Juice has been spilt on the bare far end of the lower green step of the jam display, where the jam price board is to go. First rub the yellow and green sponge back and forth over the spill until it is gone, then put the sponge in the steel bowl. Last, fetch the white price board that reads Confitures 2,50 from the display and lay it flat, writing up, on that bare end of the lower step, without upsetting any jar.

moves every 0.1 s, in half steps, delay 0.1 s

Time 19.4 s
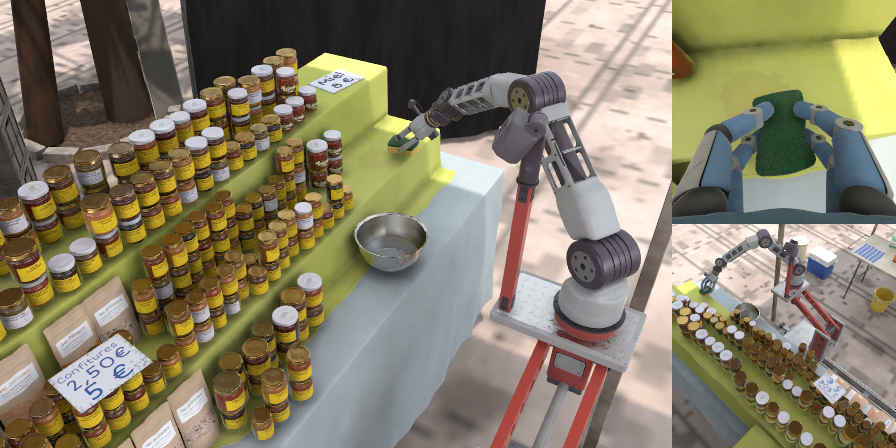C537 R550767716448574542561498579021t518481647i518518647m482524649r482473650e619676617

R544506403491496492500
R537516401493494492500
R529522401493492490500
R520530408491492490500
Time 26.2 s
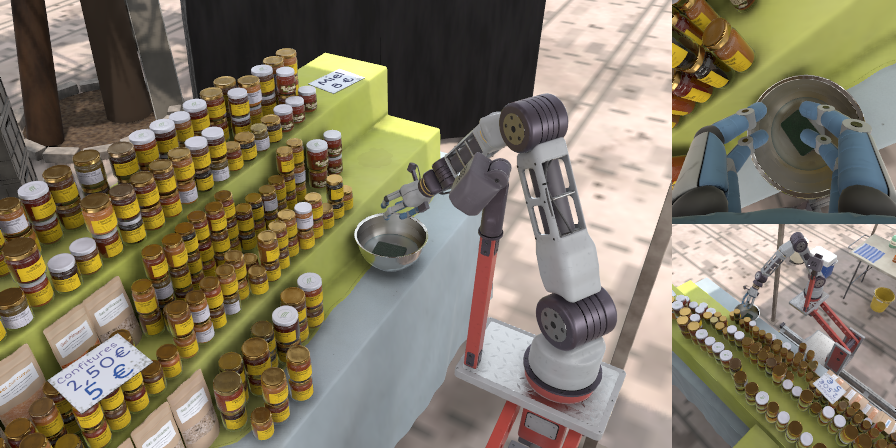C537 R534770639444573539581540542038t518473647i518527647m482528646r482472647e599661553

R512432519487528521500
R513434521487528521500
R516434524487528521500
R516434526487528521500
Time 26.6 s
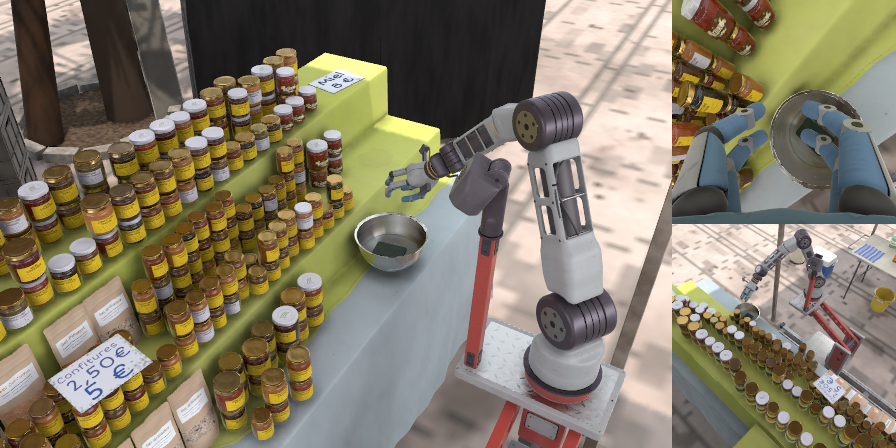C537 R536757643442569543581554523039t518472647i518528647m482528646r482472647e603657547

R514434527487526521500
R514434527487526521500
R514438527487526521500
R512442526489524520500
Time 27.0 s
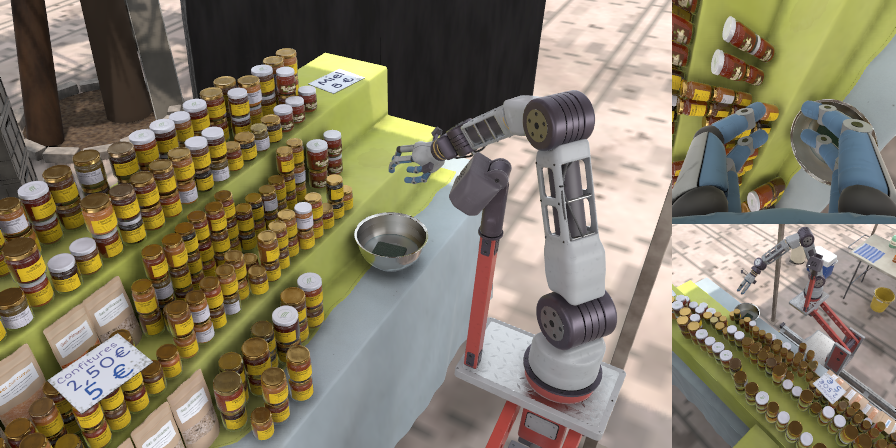C537 R539743649440564548574567502039t518472647i518528647m482528646r482472647e607655543

R510456520492518515500
R508470512495512510500
R504486505
R501494502
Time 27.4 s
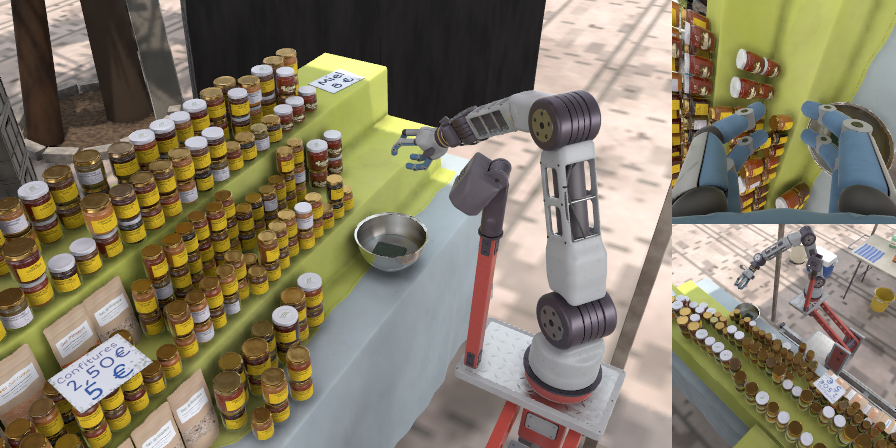C537 R541736652440562551568573492039t518472647i518528647m482528646r482472647e608654542

R498500501500500500500
R500500500
R500500500
B498500500
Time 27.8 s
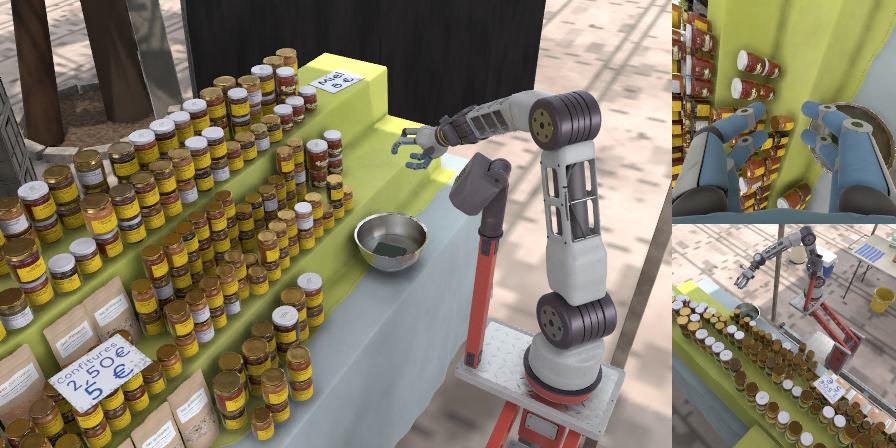C537 R541736652440562551568573492039t518472647i518528647m482528646r482472647e608654542

B494500500
B488500500
B482500500
B477500500
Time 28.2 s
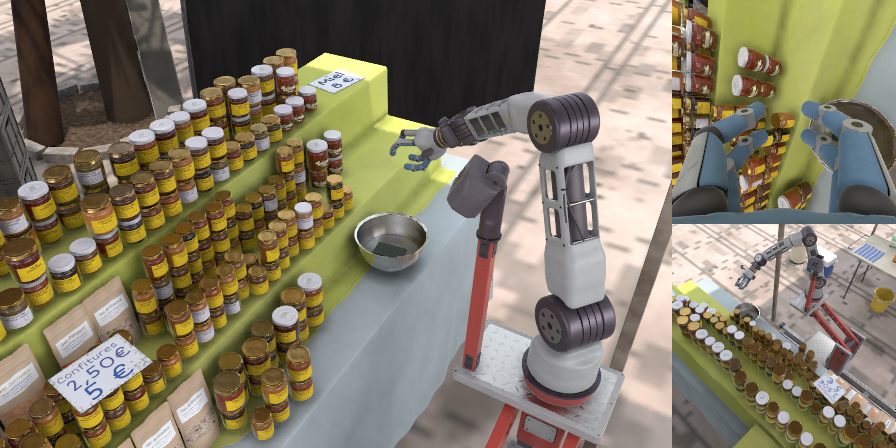C537 R538736648440562551568573492039t518472647i518528647m482528646r482472647e606654538

B472500500
B468500500
B463500500
B459499500
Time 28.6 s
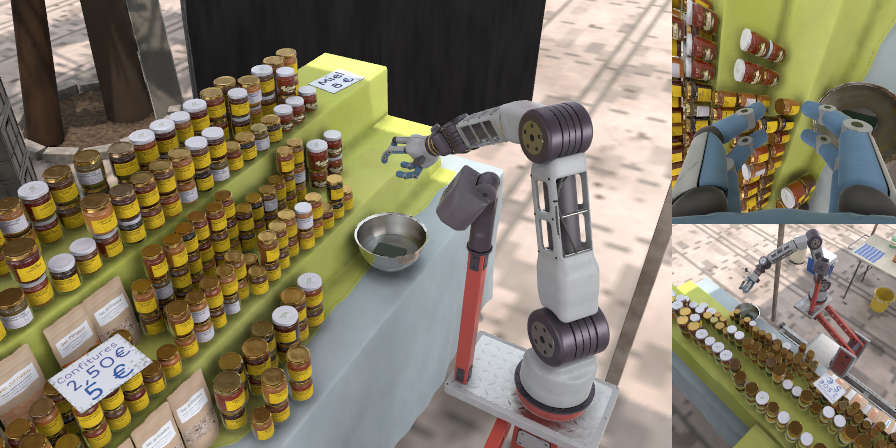C537 R530736635440562551568573492039t518472647i518528647m482528646r482472647e598654527

B455499500
B451500500
B447500500
B443499500
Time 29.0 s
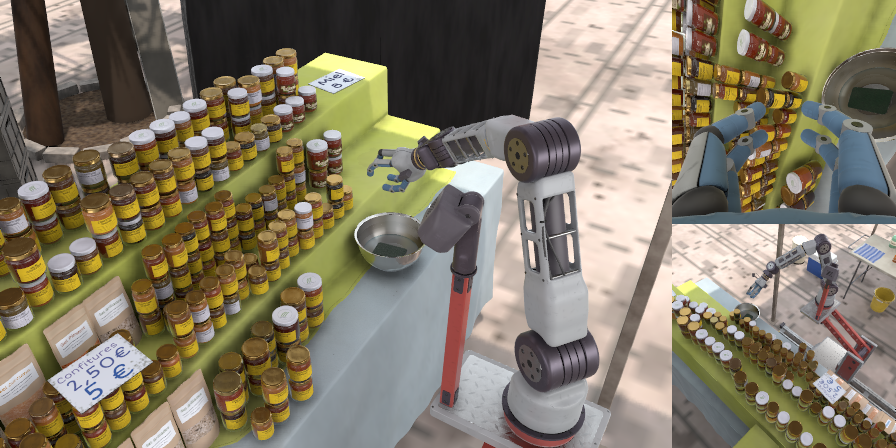C537 R518736617440562551568573492039t518472647i518528647m482528646r482472647e587654509

B440499500
B437500500
B434499500
B432499500
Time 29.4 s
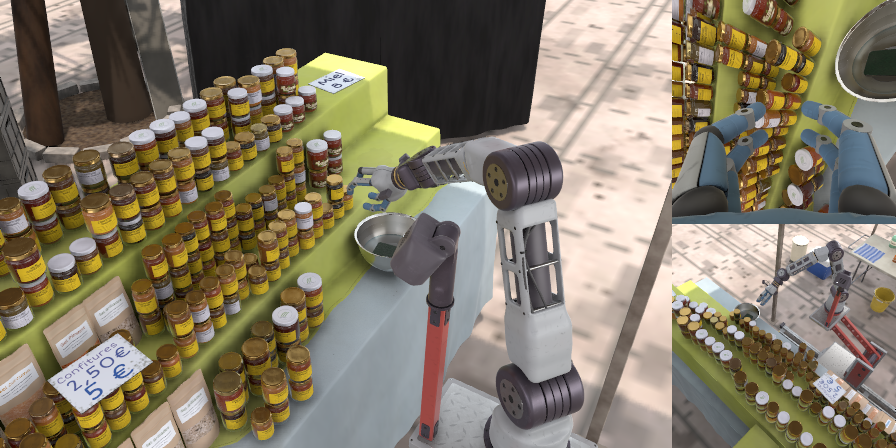C537 R504736593440562551568573492039t518472647i518528647m482528646r482472647e573654486

B430500500
B428499500
B426499499
B425499500
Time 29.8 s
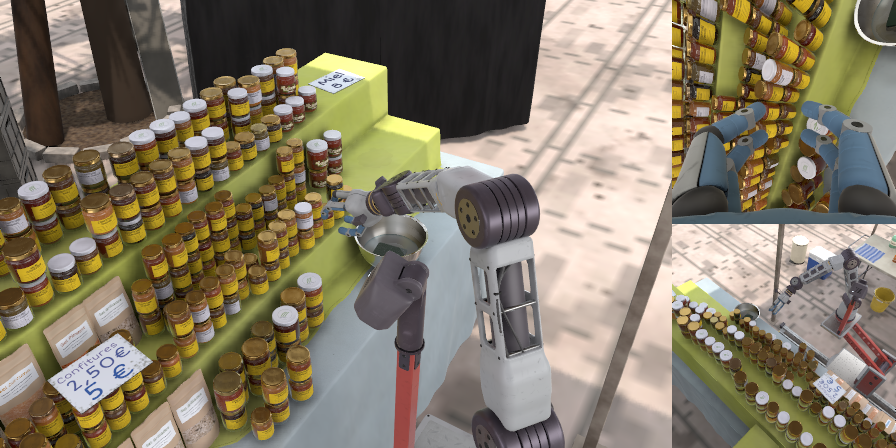C537 R487736567440562551568573492039t518472647i518528647m482528646r482472647e556654460

B425499500
B424499500
B424499500
B425500500
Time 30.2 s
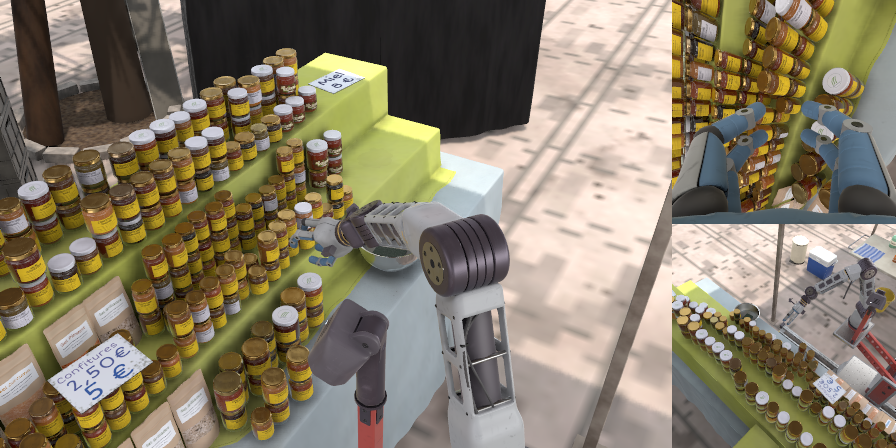C537 R471736543440562551568573492039t518472647i518528647m482528646r482472647e539654433

B426499500
B426499500
B427500500
B429499500
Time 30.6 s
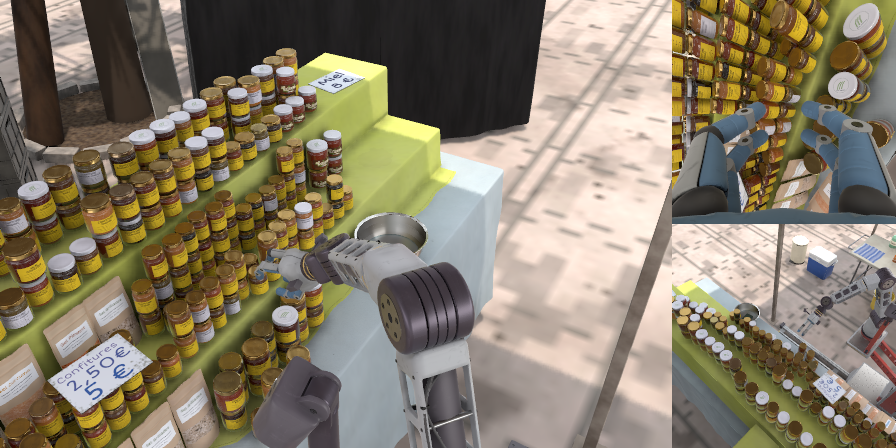C537 R454736516440562551568573492039t518472647i518528647m482528646r482472647e521654406

B432499500
B434499500
B436499500
B439500500
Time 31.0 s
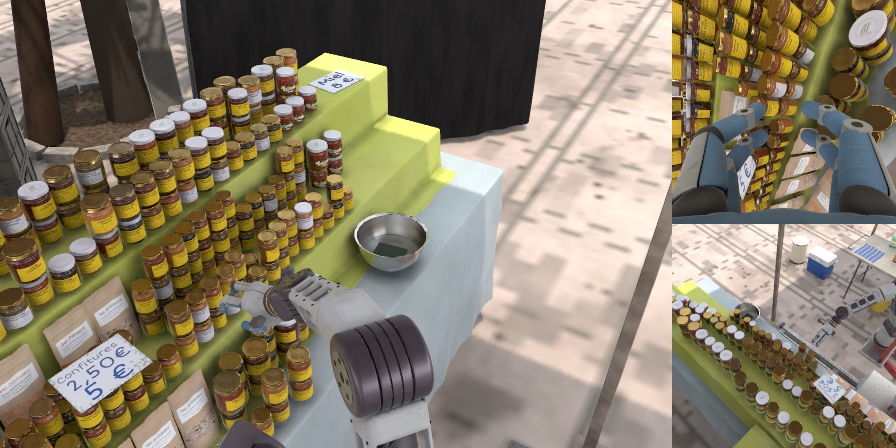C537 R437736489440562551568573492039t518472647i518528647m482528646r482472647e506654381

B443499500
B446499500
B450500500
B454499500
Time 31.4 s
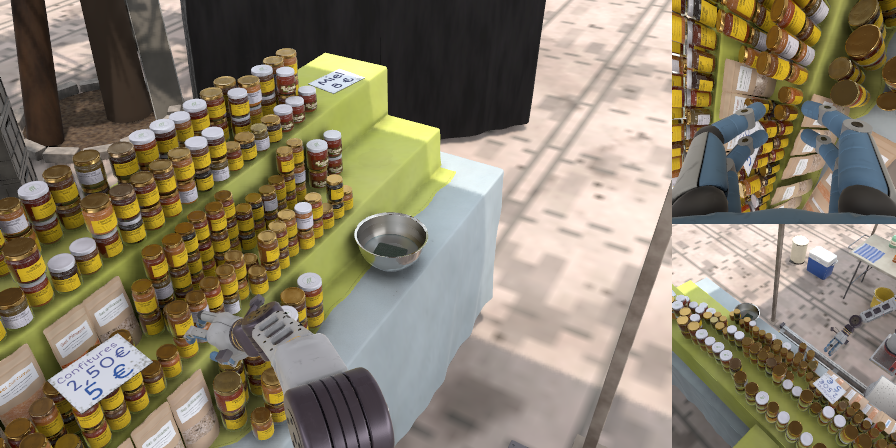C537 R425736472440562551568573492039t518472647i518528647m482528646r482472647e493654362

B458499499
B462500500
B467500500
B472500500
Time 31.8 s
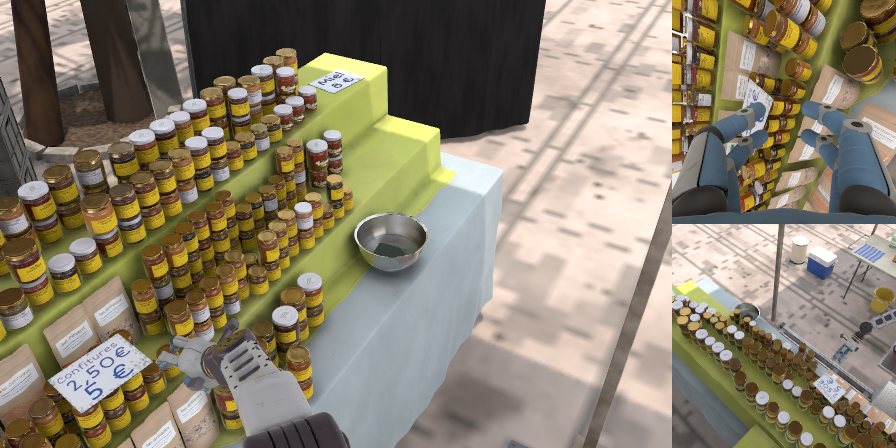C537 R416736457440562551568573492039t518472647i518528647m482528646r482472647e484654348

B477500500
B481499500
B486499500
B492500500
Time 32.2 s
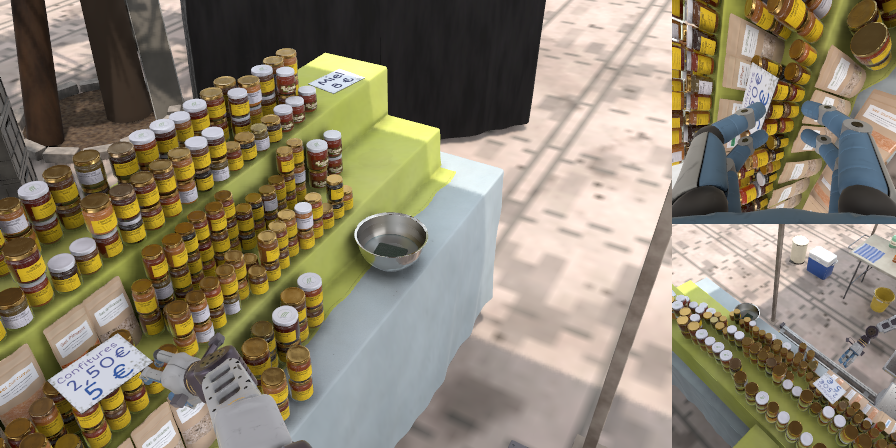C537 R412736450440562551568573492039t518472647i518528647m482528646r482472647e480654340

hold
hold
hold
hold
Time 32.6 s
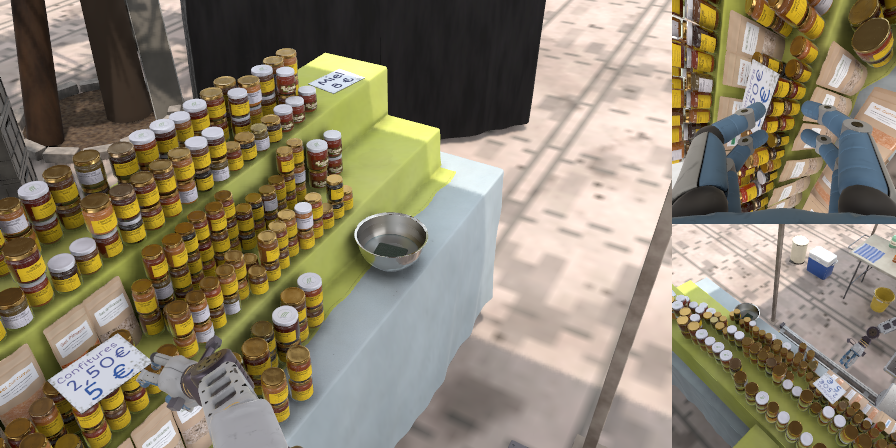C537 R412736450440562551568573492039t518472647i518528647m482528646r482472647e479654340

R497504503497500505500t500502500i500497500m500499501r500502500
R494506506495502512500t500505500i500494500m500496501r500505500
R490510509495502518500t500505500m500495500
R486512510494502523500t500501500i500498500m500498500r500502500
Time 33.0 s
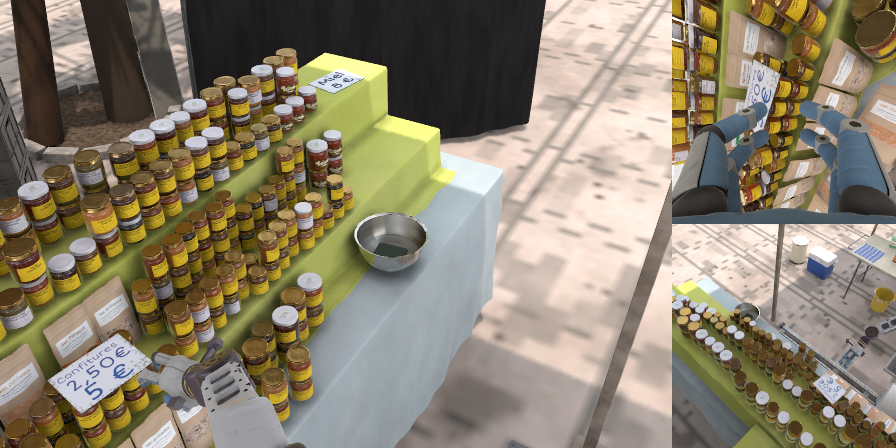C537 R411737451436558550562578489031t518476647i518523647m482525647r482475647e479655342

R484516515494504527500t500507498i500490497m500490497r500510498
R484516515496506528500t500501500i500499500m500498500r500501500
R483516513498508528500t500504499i500495499m500495499r500505499
R483514512500508527500t500498501i500504501m500502501r500498501
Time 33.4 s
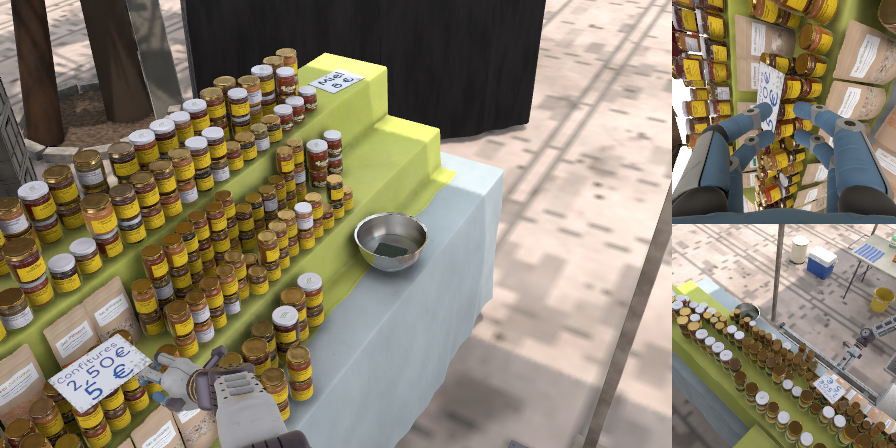C537 R406740455427544552543589484023t518480646i518519646m482520646r482480646e478658349

R481516514502510527500
R483516513504512526500r500498501
R483514512505512524500
R485512511504512520500
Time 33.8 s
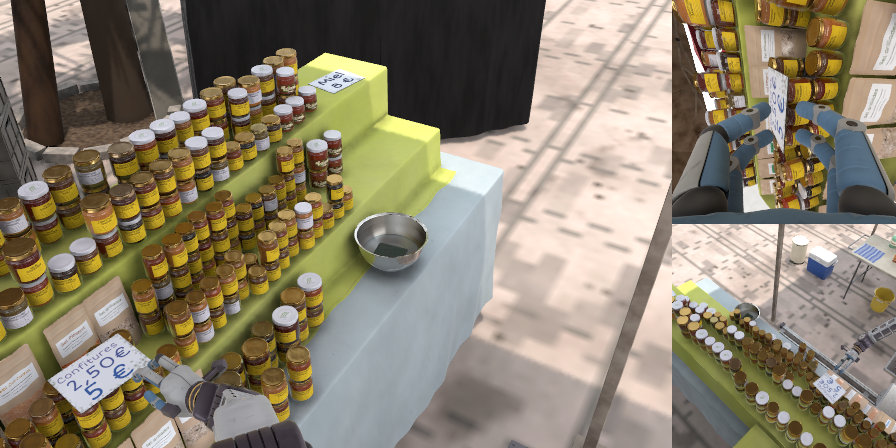C537 R403743458425529559525596484027t518478647i518522647m482522646r482479647e475662354

R488512510504510513500
R494508506502508508500
R497502503501504504500
R498500501501502502500
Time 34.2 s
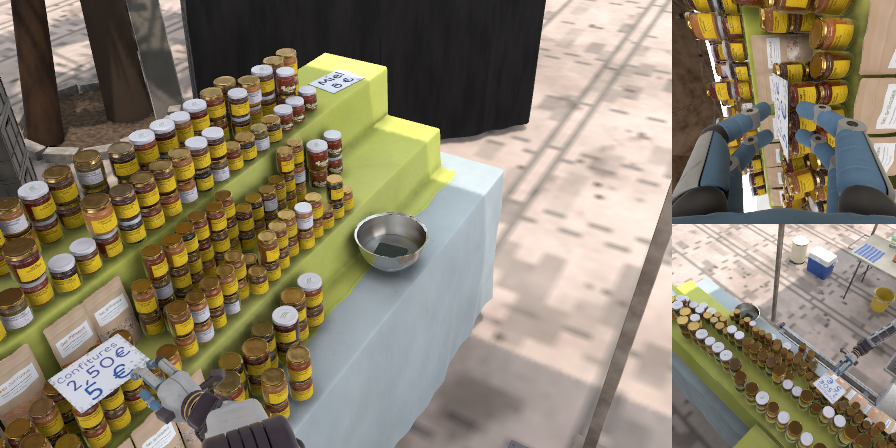C537 R401744459426525563519597484027t518478647i518522647m482522646r482479647e473663357

R500500500
hold
hold
hold
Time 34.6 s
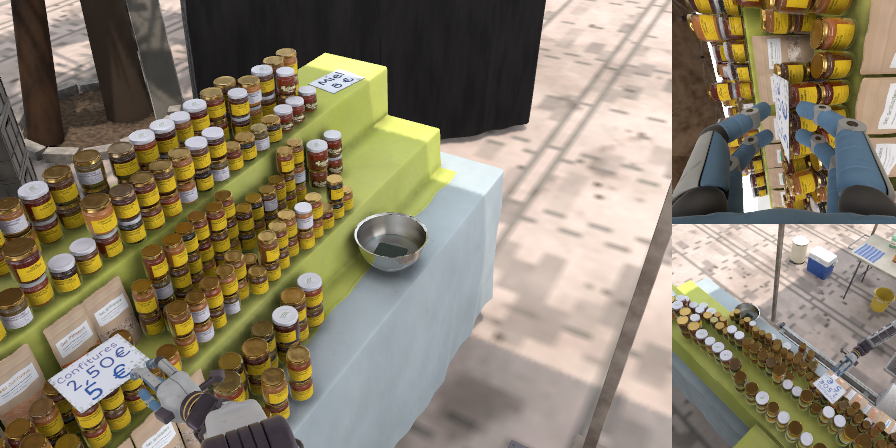C537 R401744459426524563518597484027t518478647i518522647m482522646r482479647e473663356

R494510506506500506500
R486518510513500515500
R482526516519498521500
R480522517520498523500
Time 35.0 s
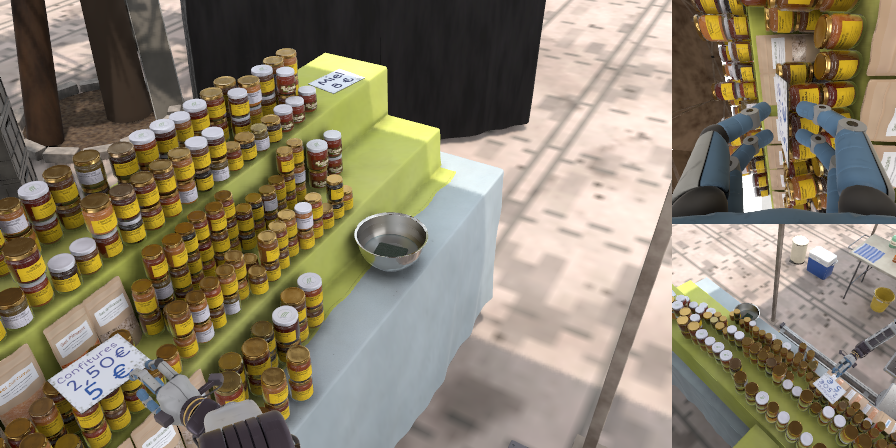C537 R399746461424512564509599492027t518478647i518522647m482522646r482479647e470668363

R475522522514500519500
R473512523510500512500
R475508520
R482502516
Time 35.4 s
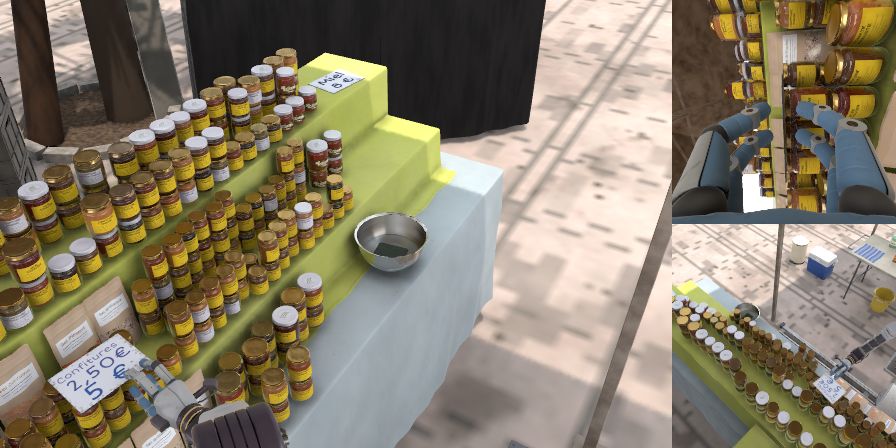C537 R393749466423500564500600500028t518478647i518522647m482522646r482479647e465676371

R490500507
R497500503
hold
hold
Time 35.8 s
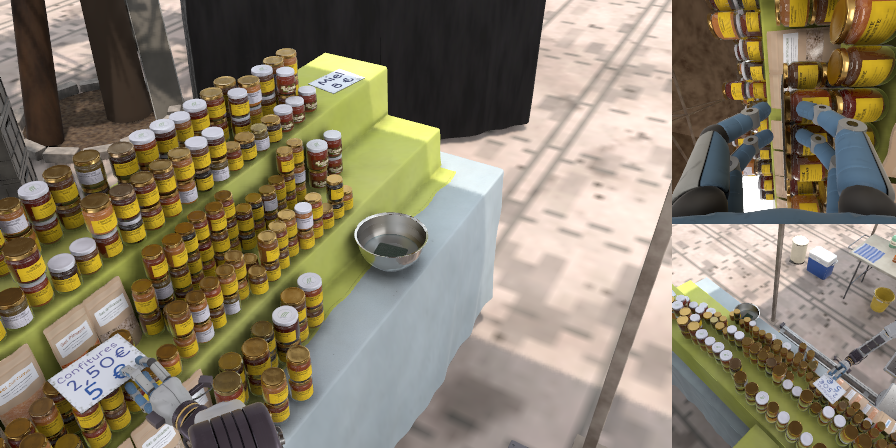C537 R392749467423500564500600500028t518478647i518522647m482522646r482479647e464677371

hold
Rt500501500r500501500
Rt500504500i500496500m500496500r500504500
Rt500505500i500495500m500495500r500505500
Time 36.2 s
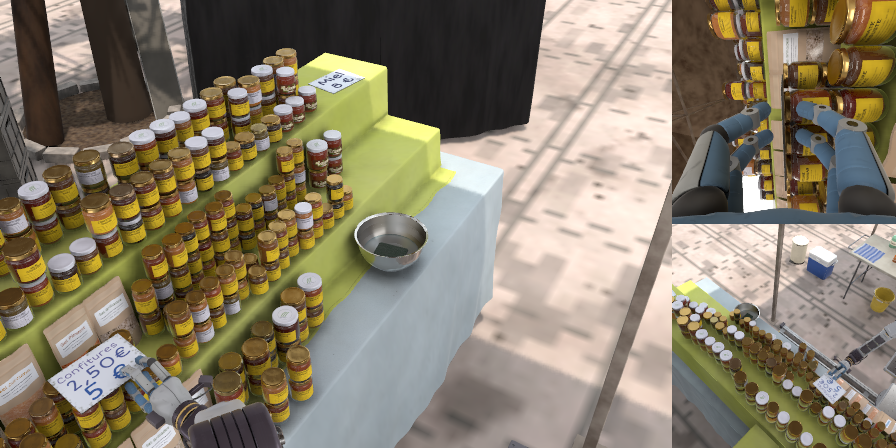C537 R392749467423500564500600500026t518479647i518521647m482521646r482479647e464677371

Rt500505500i500495500r500505500
Rt500505500i500495500m500495500r500506500
Rt500505500i500495500m500495500r500506500
Rt500505500i500495500m500495500r500506500
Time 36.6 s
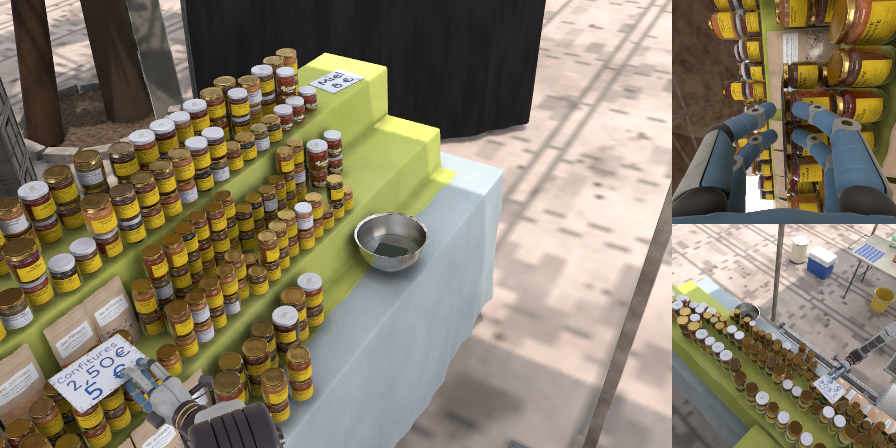C537 R392749467423500564500600500013t518486647i518515647m482515647r482486647e464677371

Rt500505500i500495500m500495500r500506500
Rt500505500i500495500m500495500r500506500
Rt500505500i500495500m500495500r500506500
Rt500505500i500495500m500495500r500501500
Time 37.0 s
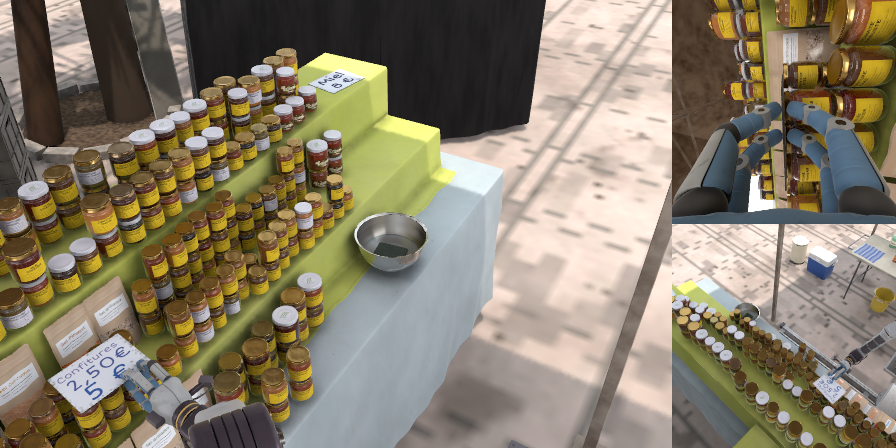C537 R392749467423500564500600500002t518491647i518510647m482510647r482492647e464677371

Rt500500499i500495500m500495500
Rt500505497i500494497m500494497r500509496
Rt500513493i500484491m500484491r500521490
Rt500521489i500475485m500475485r500530483
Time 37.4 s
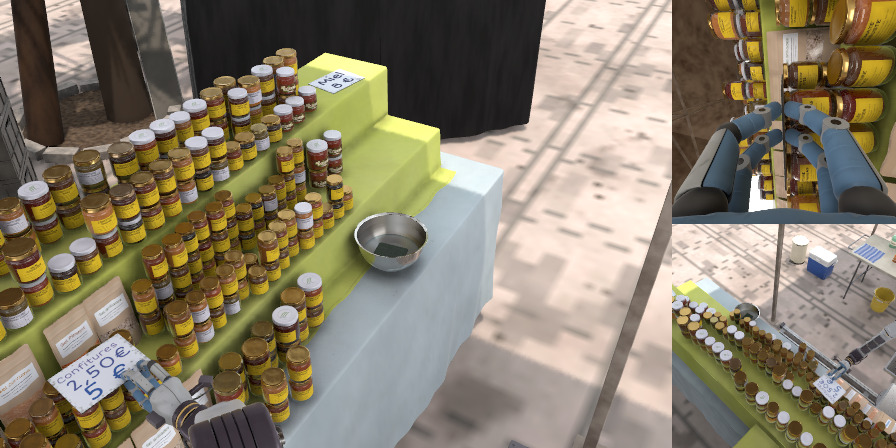C537 R392749467423500564500600500000t518492646i518507646m482507646r482493647e464677371

Rt500521489i500474484m500474484r500530482
Ri500474484m500474484
hold
hold
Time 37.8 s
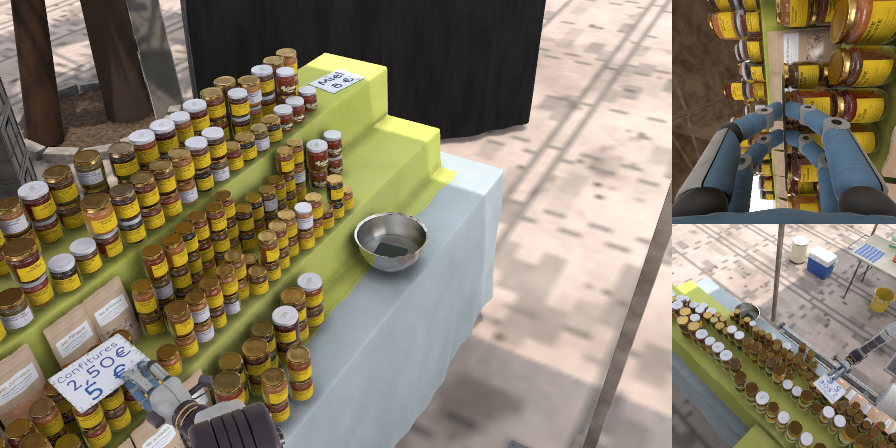C537 R392749467423500564500600500000t518494646i518507646m482507646r482494647e464677371

hold
R502484499
R507464496500496500500
R526448484500492500500
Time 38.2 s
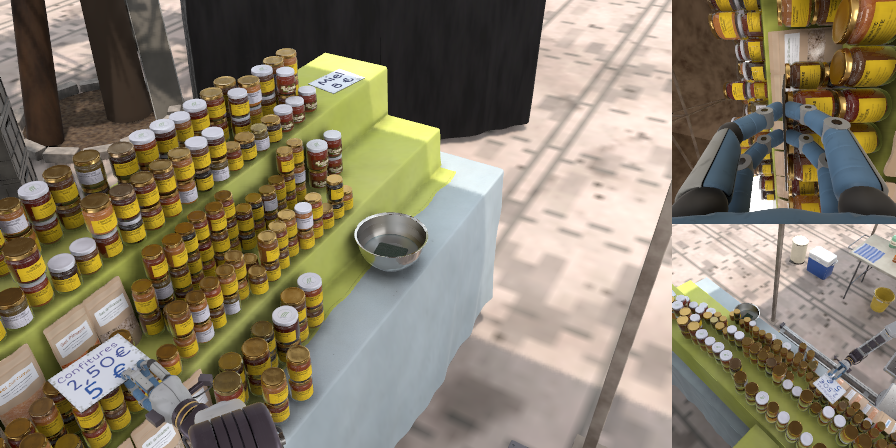C537 R393746466423500563500600500000t518494646i518507646m482507646r482494647e465675370

R546448473500490500500
R563458460500490500500
R572474455500490500500
R572480455500492500500
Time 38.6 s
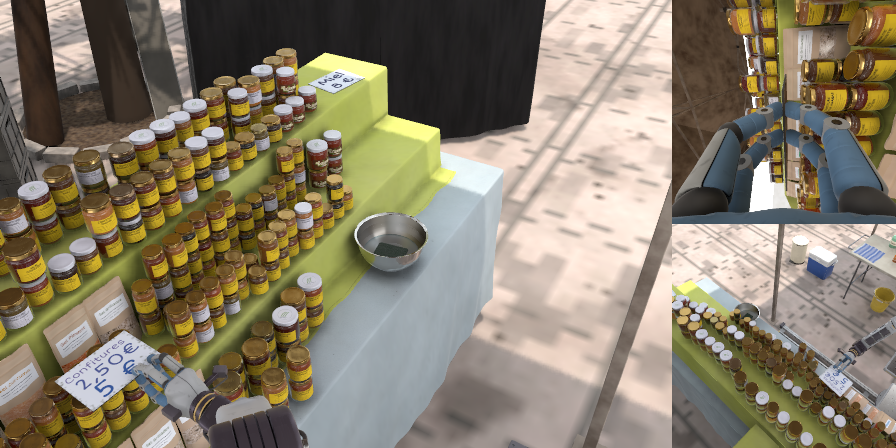C537 R405737458418501558500600500000t518494646i518507646m482507646r482494647e475667362

R567484459501492502500
R553488467501494502500
R535492479500496500500
R517494488500496500500
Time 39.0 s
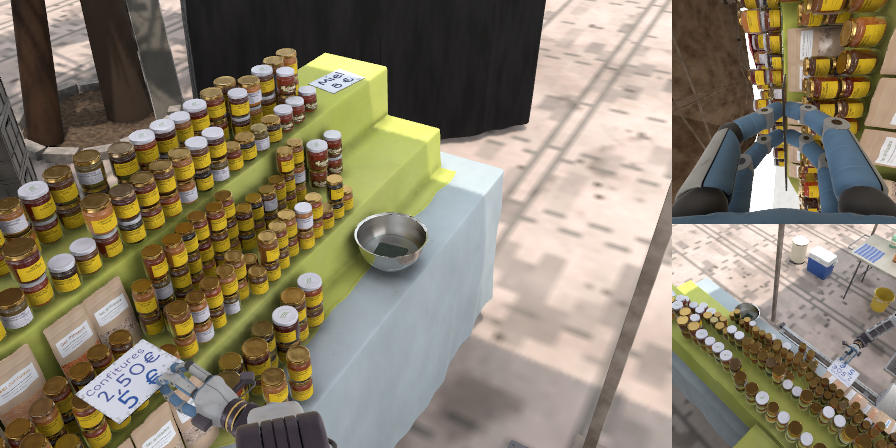C537 R417735451416500555500600500000t518494646i518507646m482507646r482494647e482663358

hold
hold
R498500501
hold
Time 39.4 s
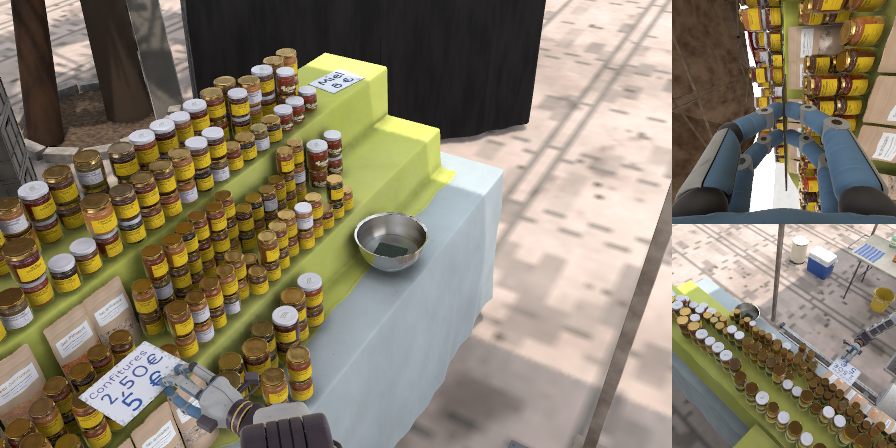C537 R417734451416500554500600500000t518494646i518507646m482507646r482494647e482662358

hold
B501500500
B504500500
B508500500
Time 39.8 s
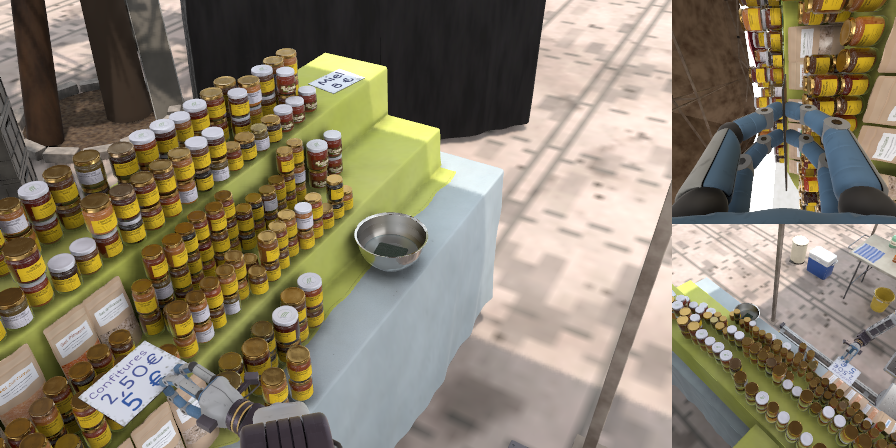C537 R418734452416500554500600500000t518494646i518507646m482507646r482494647e483662358

B512501500
B517501500
B521500500
B525500500
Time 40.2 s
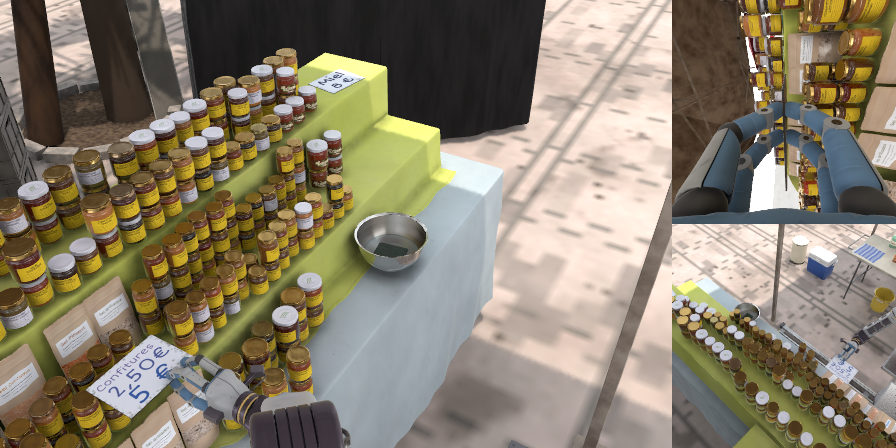C537 R421734457416500554500600500000t518494646i518507646m482507646r482494647e486662364

B529500501
B533500501
B537501500
B540501500
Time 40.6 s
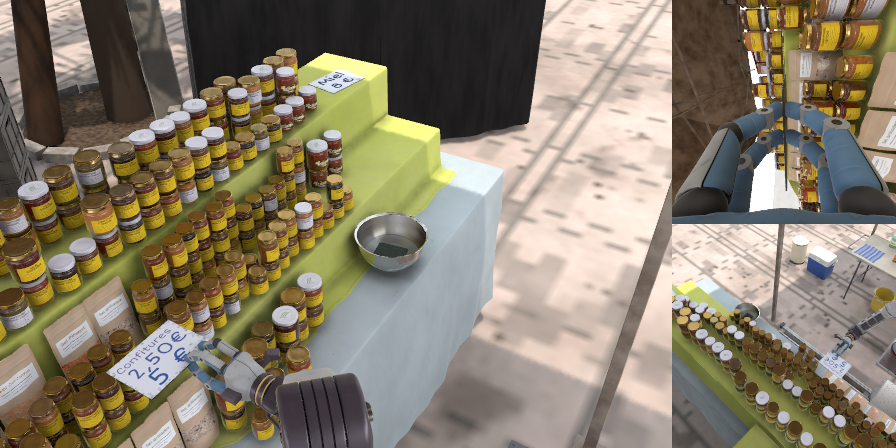C537 R428734469416500554500600500000t518494646i518507646m482507646r482494647e494662376

B544500501
B547500501
B550501500
B554501500
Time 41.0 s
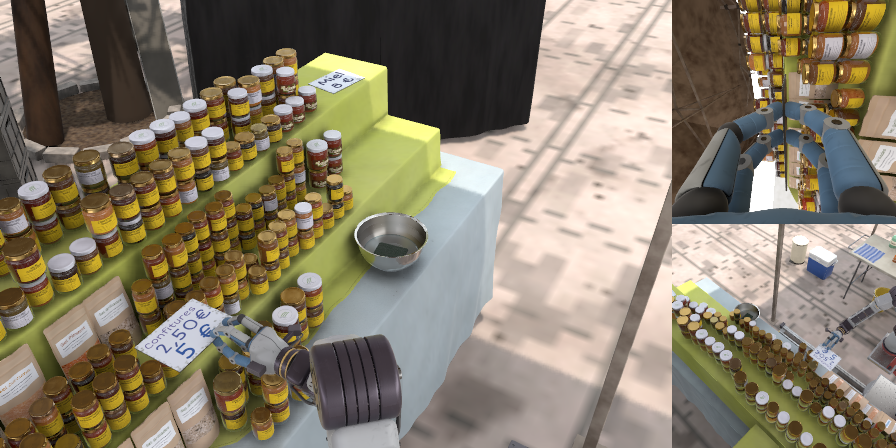C537 R439734485415500553500600500000t518494646i518507646m482507646r482494647e504662393

B557500501
B560500501
B562501501
B564501501
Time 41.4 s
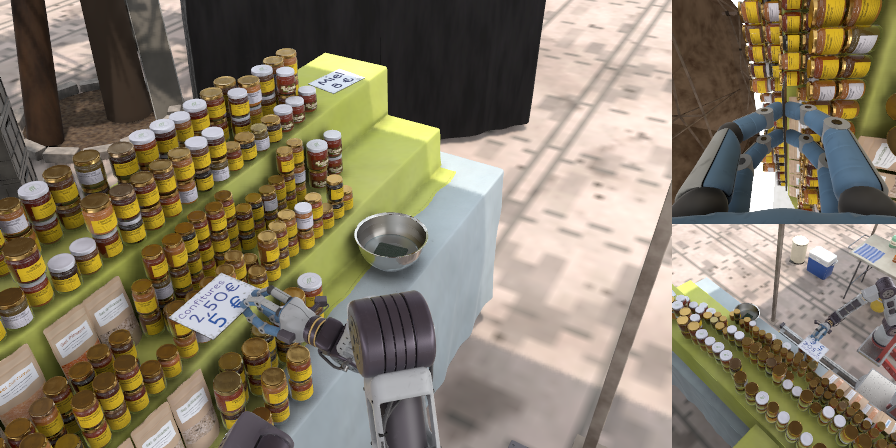C537 R454734510415500553500600500000t518494646i518507646m482507646r482494647e518662414

B566500501
B569500500
B571501500
B572500501
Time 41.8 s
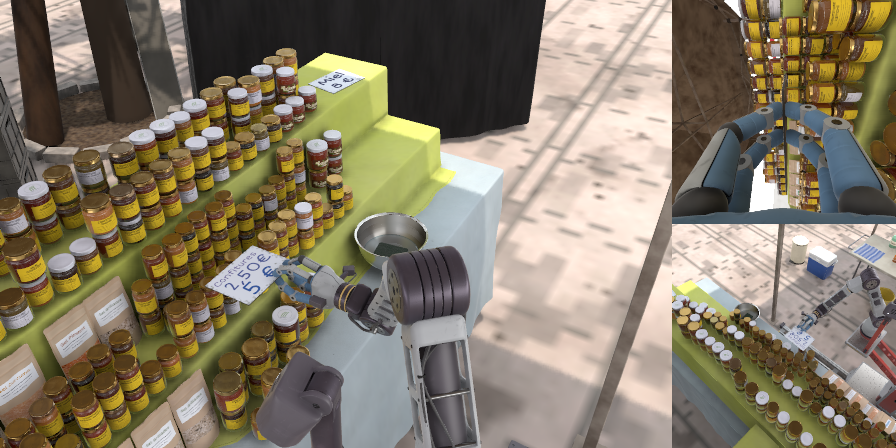C537 R468734532415500553500600500000t518494646i518507646m482507646r482494647e533662439

B573500501
B575501501
B576500501
B576500501
